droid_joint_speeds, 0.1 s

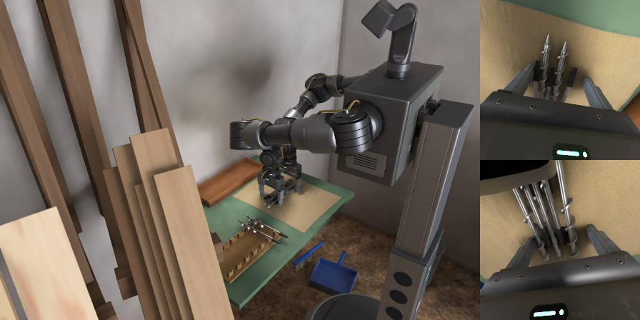R joints 76 6 -116 87 -62 -13 85, 455 -70 14, 0 0 -100, 100 -7 0, 94. L joints 75 3 -114 82 -63 -11 75, 465 51 14, 0 0 -100, 100 -8 -1, 89. Torso joints 883. Base. Camera -264 1115 963, 55 -66 -51, -78 -62 -5

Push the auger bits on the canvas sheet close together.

[0.00, 0.00, 0.00, 0.00, 0.00, 0.00, 0.00, 0.17, 0.00, 0.00, 0.00, 0.00, 0.00, 0.00, 0.00, 0.22, 0.000, 0.000, 0.000, 0.00]
